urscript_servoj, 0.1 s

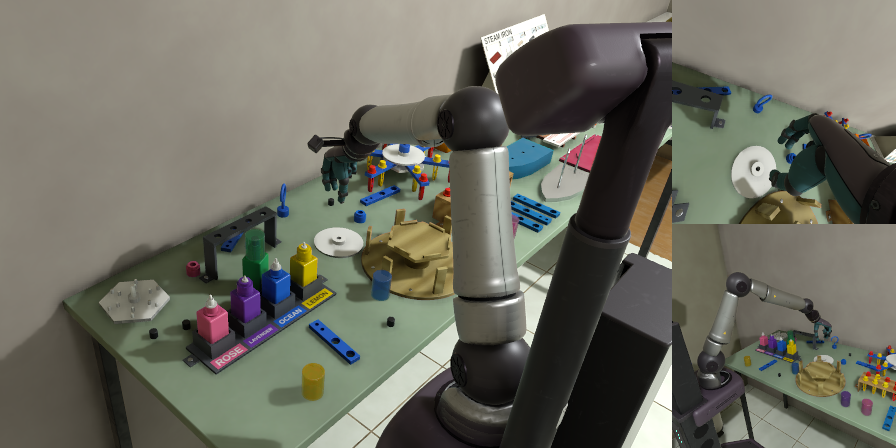R joints 31 30 5 86 -4 29 1, 601 -258 146, -2 0 -100, 90 -43 -2, 41, tips 15 19 124, 24 75 125, 6 75 125, -10 41 66, -21 39 60. Torso joints 605. Base. Camera -188 667 880, 53 -63 -56, -74 -67 5
servoj([0.5378, 0.5149, 0.0876, 1.4974, -0.0621, 0.5045, 0.0091])
rq_move(146)
set_thumb([0.015, 0.019, 0.124])
set_index([0.024, 0.075, 0.125])
set_middle([0.006, 0.075, 0.125])
set_ring([-0.010, 0.041, 0.066])
set_little([-0.021, 0.039, 0.060])
set_torso([0.605])
set_base([0.000, 0.000, 0.0000])

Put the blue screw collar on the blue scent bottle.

servoj([0.8812, 0.7495, 0.4000, 1.2392, 0.0616, 0.6303, -0.5708])
set_index([0.024, 0.075, 0.126])
set_base([0.000, 0.000, -0.0002])
